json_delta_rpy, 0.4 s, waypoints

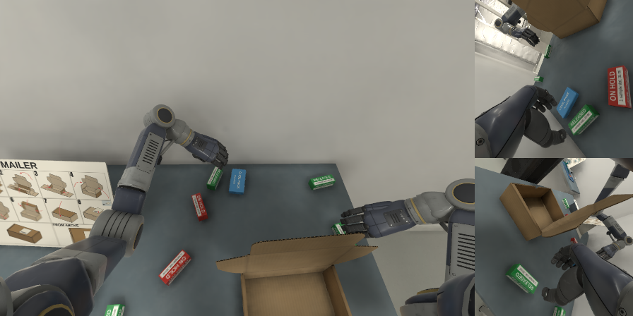R 327 -343 127, 32 10 -94, -30 95 0, 52, tips 15 14 124, 21 80 125, 4 80 125, -12 81 122, -28 83 109. L 559 90 128, 31 -14 -94, 41 91 0, 52, tips 15 -13 124, 21 -80 125, 4 -80 126, -13 -81 121, -27 -83 109. Base. Head 0 50. Camera 110 -1 690, 64 0 -77, 0 -100 0

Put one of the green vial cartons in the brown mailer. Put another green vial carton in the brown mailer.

{"right": {"position": {"x": 5.5, "y": -6.3, "z": -63.6}, "rotation": {"roll": 0.1, "pitch": 0.1, "yaw": -0.6}, "thumb": {"thumb_x": 0.1, "thumb_y": -0.3, "thumb_z": 0.0}, "index": {"index_x": 0.0, "index_y": 0.9, "index_z": 0.0}, "middle": {"middle_x": 0.0, "middle_y": -0.1, "middle_z": 0.0}, "ring": {"ring_x": -0.1, "ring_y": 0.6, "ring_z": 0.0}}, "left": {"position": {"x": 7.0, "y": -2.9, "z": -63.7}, "rotation": {"roll": 0.0, "pitch": 0.2, "yaw": 6.4}, "index": {"index_x": 0.0, "index_y": 0.2, "index_z": 0.0}, "middle": {"middle_x": 0.0, "middle_y": 0.1, "middle_z": 0.0}, "ring": {"ring_x": 0.0, "ring_y": 0.2, "ring_z": 0.0}, "little": {"little_x": -0.2, "little_y": -0.2, "little_z": 0.1}}, "head": {"pan": -0.2, "tilt": -0.2}}
